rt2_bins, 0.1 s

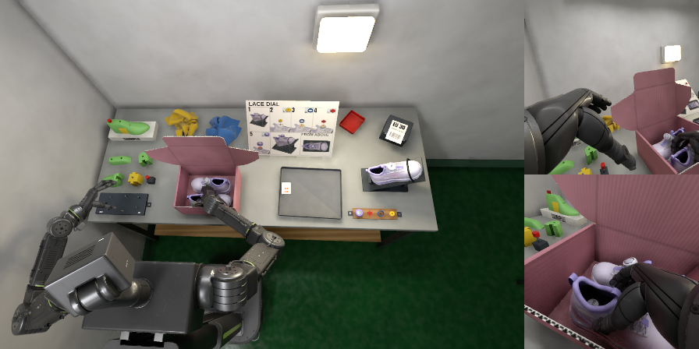R 466 28 77, -9 49 -87, 99 0 -10, 62, tips 13 2 105, 18 76 105, 3 77 106, -10 77 102, -23 75 92. L 390 297 342, 32 -64 -69, -91 0 -42, 81, tips 13 10 103, 18 -89 104, 3 -90 105, -10 -90 102, -24 -88 86. Base. Camera 64 -358 1389, 37 8 -93, 3 -100 -7

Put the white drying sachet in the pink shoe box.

0 128 128 136 128 128 128 58 128 128 128 128 128 128 128 128 128 128 128 128 128 128 128 128 128 128 128 128 128 0 128 128 128 128 128 128 128 128 128 128 128 128 128 128 128 128 128 128
